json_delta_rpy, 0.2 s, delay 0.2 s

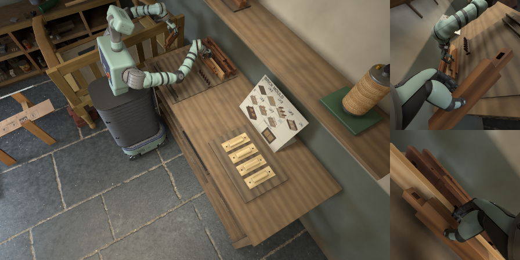R 701 -63 72, 0 0 -100, 100 -1 0, 22, tips 13 21 104, 17 55 106, 4 56 105. L 534 198 183, 1 0 -100, -56 83 0, 16, tips 13 -24 104, 18 -52 105, 4 -52 105. Base. Camera -54 -1266 1388, 24 44 -87, 88 -47 0

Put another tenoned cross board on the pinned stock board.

{"right": {"grip": 0.03, "thumb": {"thumb_x": 0.0, "thumb_y": -3.7, "thumb_z": 0.2}, "index": {"index_x": 0.0, "index_y": 3.8, "index_z": 0.1}, "middle": {"middle_x": 0.0, "middle_y": -2.7, "middle_z": 0.1}}, "left": {"grip": 0.02}}
